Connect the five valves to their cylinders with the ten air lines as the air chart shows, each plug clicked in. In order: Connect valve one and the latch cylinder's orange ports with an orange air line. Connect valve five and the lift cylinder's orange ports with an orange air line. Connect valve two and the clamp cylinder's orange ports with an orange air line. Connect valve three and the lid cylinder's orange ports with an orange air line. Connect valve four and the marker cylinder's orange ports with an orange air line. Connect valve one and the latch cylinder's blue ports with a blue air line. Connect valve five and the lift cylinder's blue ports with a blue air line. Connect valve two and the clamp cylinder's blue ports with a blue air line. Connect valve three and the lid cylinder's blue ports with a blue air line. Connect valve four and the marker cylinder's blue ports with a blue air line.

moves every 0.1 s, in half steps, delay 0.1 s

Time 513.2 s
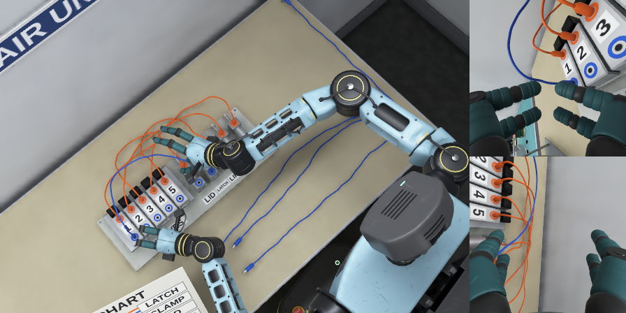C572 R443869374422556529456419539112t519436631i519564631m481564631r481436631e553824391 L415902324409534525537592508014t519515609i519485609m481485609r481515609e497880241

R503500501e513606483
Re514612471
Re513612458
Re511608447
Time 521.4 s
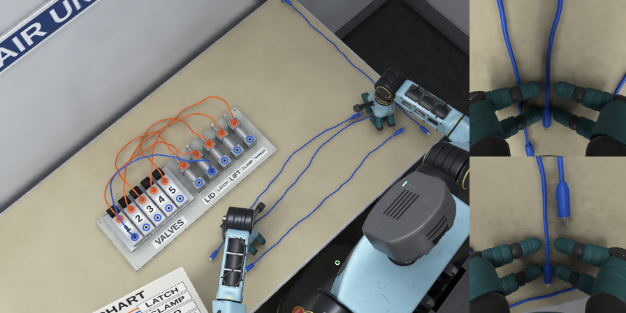C572 R588931422499600499468500595013t519485609i519515609m481514609r481485609e644868370 L486931329501600501575500434012t519514609i519485609m481486608r481514608e480869252

L504508495500500500500m500500502r500502502
R499508503 Li500501501
Lt500502502
Rm500502501 Li500501502m500499503r500503503
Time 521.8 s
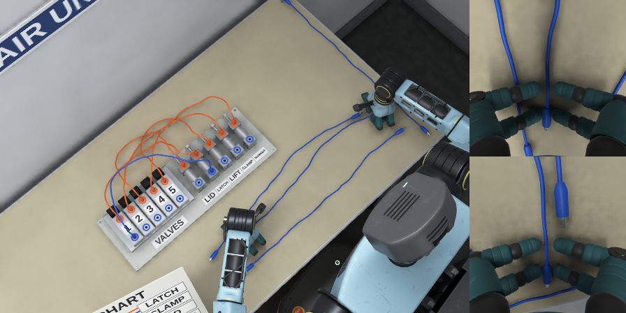C572 R588931423499600499468500595012t519485609i519514609m481513608r481485608e644868371 L486931328501600501575501434012t519513608i519485608m481486608r481513608e480869252

Rt500501500
Rt500505500i500496500m500496501r500504501 Lt500496501i500505501m500504502r500497502
Lm500504501r500496501
Rt500505501i500496501m500496501r500504501 Lt500495500i500505500m500505501r500496501
Rt500504501i500496501m500501501r500499501 Lt500495500i500505500m500499500r500501500
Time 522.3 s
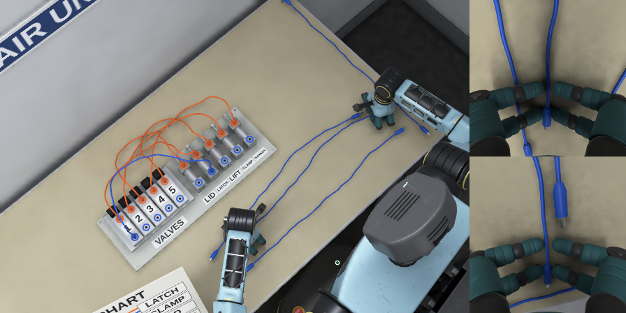C572 R588931423499600500468500595008t519488609i519512609m481512608r481487608e644868371 L487931328501600501575501434008t519512609i519488609m481487609r481512609e480869252

Rt500505501i500495501 Lt500495500i500505500
Rt500505500i500495500 Lt500500499i500501500m500501500r500499500
Rt500505500i500495500 Lt500499499i500503498m500504499r500496499
Rt500501500i500499500 Lt500498498i500504497m500506498r500494498
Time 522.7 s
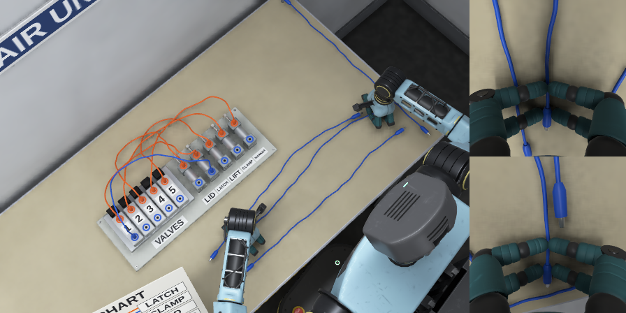C572 R588931423499600500468500595000t519494609i519508609m481512609r481487609e644868371 L487931328501600501575501434000t519508609i519492609m481487608r481512608e480869251

Rt500502498i500497498m500497499r500503499
Rt500503497i500494496m500495497r500505497
hold
R502506499 L502506499
R500502500 L502504499
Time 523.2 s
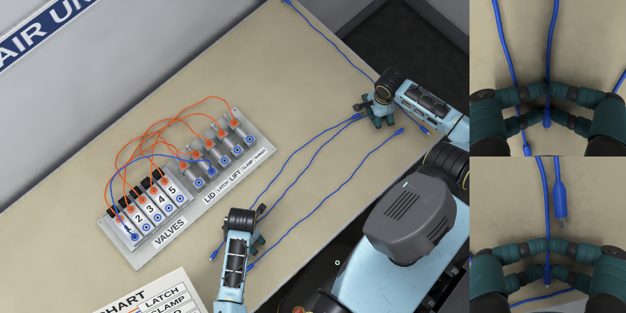C572 R588931423499600500468500595000t519494609i519508609m481511608r481488608e644868371 L487931328500600501575500434000t519507608i519493608m481488608r481511608e480870252

R500498500 L502500499
R500494500 L502494499
R502486499 L502488499
R501480497 L501482497
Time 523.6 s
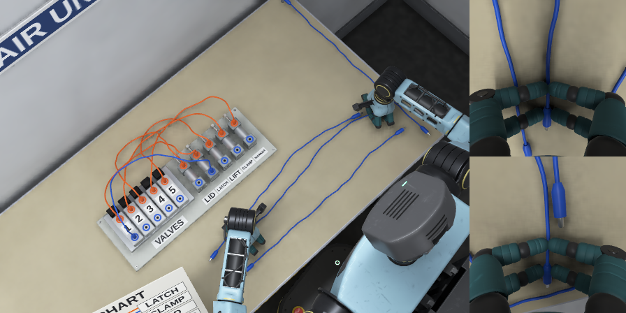C572 R588931423499600499468500595000t519494609i519508609m481511608r481488608e644868371 L487931328501600501575500434000t519507608i519493608m481488609r481511609e480870251

R502474496 L501476497
R501474497 L500474496
R501474497 L501474497
R499480498 L499480498
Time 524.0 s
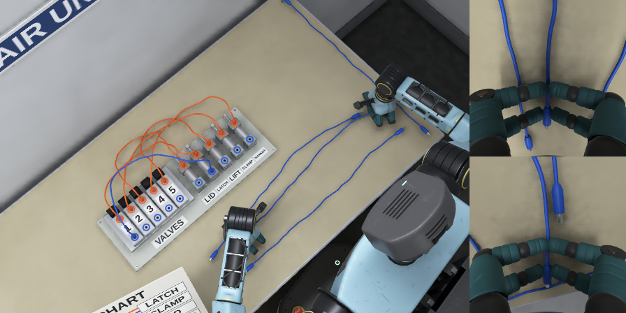C572 R588927423499600499468500595000t519494609i519507609m481511608r481488608e645867371 L487927328501600501575500434000t519507608i519493608m481488609r481511609e480869251

hold
R501494497
hold
hold
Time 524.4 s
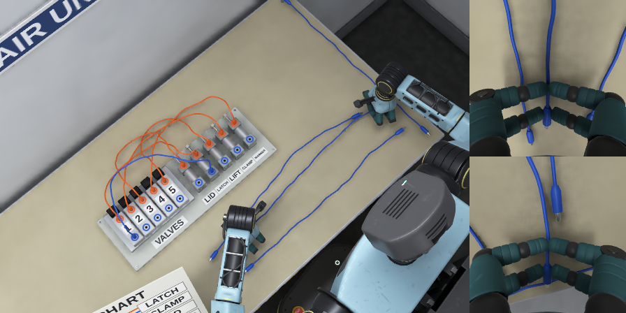C572 R588925423499600499468500595000t519494609i519507609m481511608r481488608e645867371 L487925328501600501575500434000t519507608i519493608m481488609r481511609e479868251

hold
R495486496501502502500 L497486499503500501500e492490498
R488472495504502502500 L489472502508498502500
R479456496507504505500 L481456504520500507500
R473448497510502510500 L474450508532500512500
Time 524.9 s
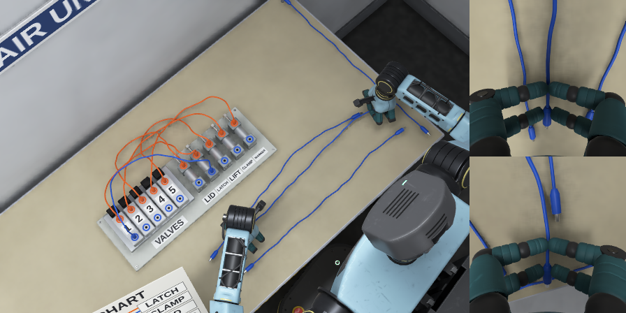C572 R587922423498600500468499595000t519494609i519507609m481511608r481488608e645866371 L486922329500600504576502434000t519507608i519493608m481488609r481511609e478867251

R471446498512500514500 L473448509542504517500
R471450498514498517500 L471452510550506519500
R470456501514498517500 L474456510551508521500
R470460501514498517500 L474458510554508522500
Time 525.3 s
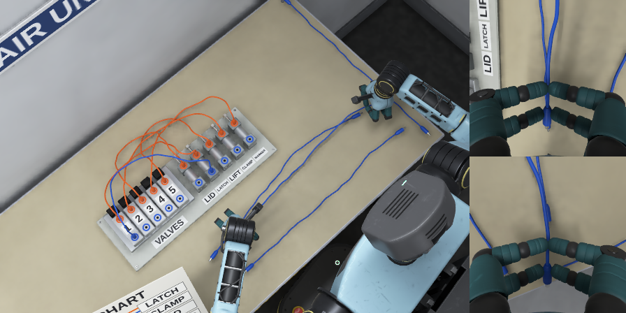C572 R582914423491599507469490595000t519494609i519507609m481511608r481488608e646866370 L481914331491596527573524436000t519507608i519493608m481488609r481511609e476864242

R469464502513496518500 L472462511553508525500
R470468501508496518500 L472462511553506525500
R468468500506496519500 L470462512553506525500
R468468500504496519500 L469462511553504527500
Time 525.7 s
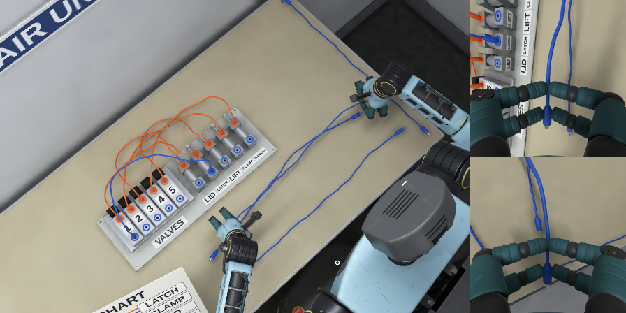C572 R577908424481597513469481593000t519494609i519507609m481511608r481488608e646867368 L476908334481582554566552445000t519507608i519493608m481488609r481511609e477860229

R464466498500498521500 L465460511554502529500
R462466499498498520500 L465458511552498530500
R457464497493498520500 L460454511550494531500
R453460495490500522500 L455450510548488532500
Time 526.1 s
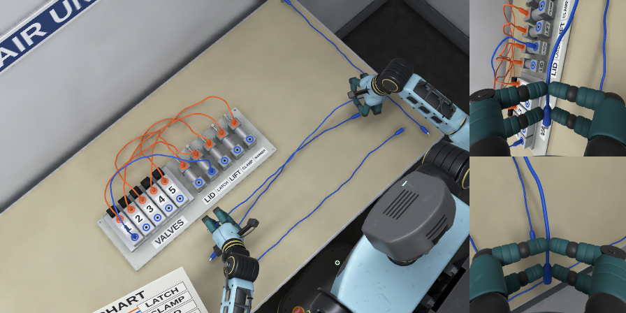C572 R570903424470594513470477593000t519494609i519507609m481511608r481488608e644869368 L470900337470559575555575463000t519507608i519493608m481488609r481511609e481858220

R445454492483502523500 L448442509541478532500e547540489
R439446491478506526500 L442436508535468528500e548552507
R435440491476508527500 L439430507522456522500e539558528
R435438491476512527500 L439430507512446514500i500504498e532560551
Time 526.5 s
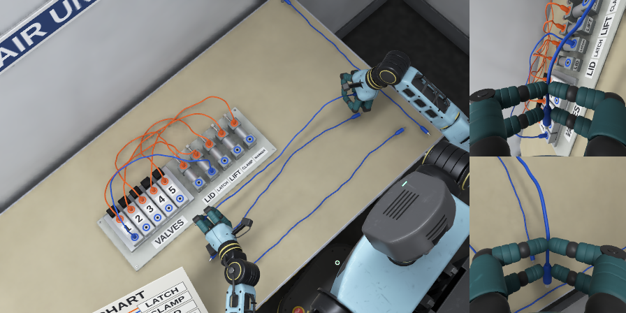C572 R562896423460591507473481595000t519494609i519507609m481511608r481488608e639871372 L462892339456538581545588484000t519507608i519493608m481488609r481511609e487863218

R438438492478512526500 L443432505505442504500
R440438493479514524500 L449434504499440498500
R441438494482514522500 L454436504498440492500
R441438497486514520500 L457438506498440489500
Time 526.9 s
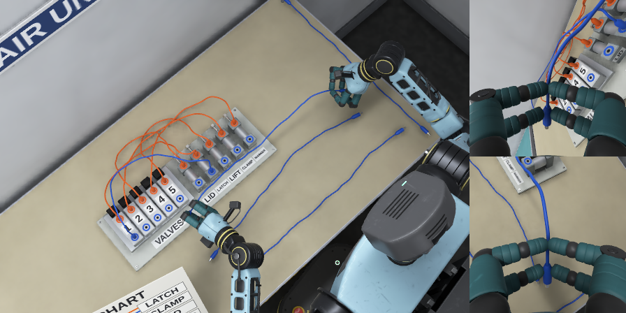C572 R550885421446584498483492598000t519494609i519507609m481511608r481488608e632873376 L451879340429531564543590503000t519507608i519493608m481488609r481511609e491871227

R438438501488514519500 L458440511501440486500
R435438503488516516500 L461442516502442480500
R430438506488518516500 L460442523508448474500
R423438507490518515500 L461444532517456469500e494494635
